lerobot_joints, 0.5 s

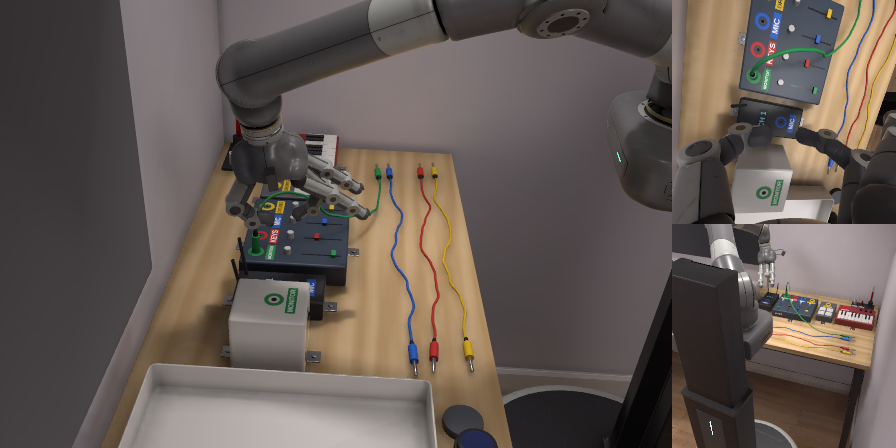R joints -47 66 -47 68 -123 -85 10, 670 191 960, -11 -25 -96, -94 -29 18, 28, tips 0 -26 158, 30 125 157, 0 25 160, -30 124 157. Torso joints 849. Base. Camera 436 1126 1564, 13 -83 -54, -98 -18 4
{"j1.pos": -46.6, "j2.pos": 66.0, "j3.pos": -47.4, "j4.pos": 68.1, "j5.pos": -123.0, "j6.pos": -84.9, "j7.pos": 9.8, "grip.pos": 18, "thumb_x.pos": 0.0, "thumb_y.pos": -26.2, "thumb_z.pos": 157.9, "index_x.pos": 30.3, "index_y.pos": 124.6, "index_z.pos": 156.8, "middle_x.pos": 0.0, "middle_y.pos": 24.6, "middle_z.pos": 160.1, "ring_x.pos": -30.3, "ring_y.pos": 124.4, "ring_z.pos": 156.7, "t1.pos": 848.9, "forward.pos": 0.0, "left.pos": 0.0, "turn_left.pos": 0.0}

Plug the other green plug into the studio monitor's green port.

{"j1.pos": -55.7, "j2.pos": 54.3, "j3.pos": -51.0, "j4.pos": 91.2, "j5.pos": -126.2, "j6.pos": -77.3, "j7.pos": 6.3, "grip.pos": 18, "thumb_x.pos": 0.0, "thumb_y.pos": -25.8, "thumb_z.pos": 157.6, "index_x.pos": 30.3, "index_y.pos": 124.7, "index_z.pos": 156.7, "middle_x.pos": 0.0, "middle_y.pos": 24.6, "middle_z.pos": 160.5, "ring_x.pos": -30.3, "ring_y.pos": 124.3, "ring_z.pos": 156.8, "t1.pos": 850.1, "forward.pos": -0.1, "left.pos": 0.0, "turn_left.pos": 0.0}
